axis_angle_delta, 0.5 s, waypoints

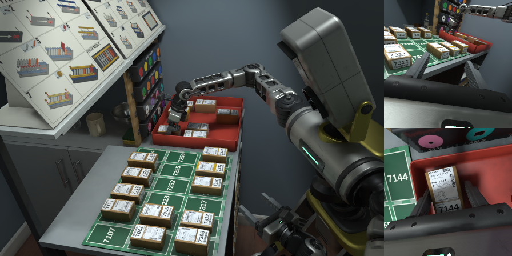R 413 -559 42, 35 -13 -93, -35 -94 0, 69. L 244 -37 79, 33 -94 0, -94 -33 0, 76. Base. Camera 546 568 783, -17 -82 -54, -97 23 -5

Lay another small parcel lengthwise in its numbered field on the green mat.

right position: 0.0 0.0 2.6; gripper: 5.0
left position: 0.0 0.0 0.0
